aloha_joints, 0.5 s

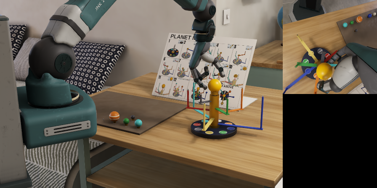R joints -16 40 82 58 -128, 622 122 1004, 48 -36 -80, -65 47 -60, 37, tips 15 11 124, 15 83 126, 6 43 74. Torso joints 677. Base. Camera -169 -1032 1372, 40 87 -29, 91 -42 -3
[-0.275, 0.696, 1.438, 1.010, -2.232, 0.39, 0.015, 0.011, 0.124, 0.015, 0.083, 0.126, 0.006, 0.043, 0.074, 0.677, 0.000, 0.000, 0.000]

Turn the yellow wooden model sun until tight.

[-0.245, 0.649, 1.558, 0.935, -2.932, 0.39, 0.015, 0.010, 0.124, 0.015, 0.083, 0.126, 0.006, 0.043, 0.074, 0.677, 0.000, 0.000, 0.000]
